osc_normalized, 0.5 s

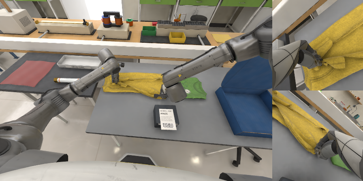R 543 -127 18, 1 0 -100, 100 0 1, 0, tips 20 55 129, 23 65 136, 6 59 133, -11 57 131. L 644 204 29, -35 -3 -94, -93 -8 35, 0, tips 17 -43 136, 26 -55 136, 4 -51 134, -11 -51 131. Base. Head 6 53. Camera 130 8 618, 60 6 -80, 10 -100 0

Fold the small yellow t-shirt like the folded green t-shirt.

[0.061, 0.004, 0.164, -0.005, 0.060, 0.052, 0.99, 0.000, 0.000, 0.000, 0.000, -0.006, -0.003, 0.000, 0.000, 0.000, 0.000, 0.000, 0.000, 0.000, 0.000, 0.000, 0.000, 0.000, 0.000, 1.00, 0.000, 0.000, 0.000, 0.000, 0.000, 0.000, 0.000, 0.000, 0.000, 0.000, 0.000, 0.000, 0.000, 0.000, 0.000, 0.000, 0.000]
